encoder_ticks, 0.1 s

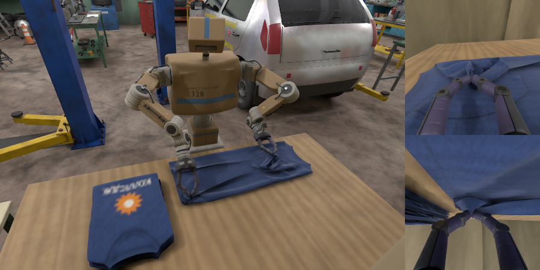R joints 102 25 -125 90 -33 -38 56, 629 -226 819, 79 0 -61, 0 100 0, 0, tips 0 -9 146, 0 7 146. L joints 91 24 -138 122 -50 -104 -87, 481 239 824, 98 0 -19, 0 -100 -1, 0, tips 0 6 147, 0 -9 147. Torso joints 388. Base. Camera 1239 -354 1574, -78 22 -59, 26 96 2
3208,2338,631,3066,1674,1611,2690,0,0,-9,146,0,7,146,3087,2317,479,3434,1478,861,1055,0,0,6,147,0,-9,147,388,0,0,2048

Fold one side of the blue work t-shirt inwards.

3205,2337,628,3060,1685,1612,2684,0,0,19,128,0,-32,117,3061,2329,502,3438,1453,833,1061,0,0,-24,126,0,33,116,389,0,0,2048
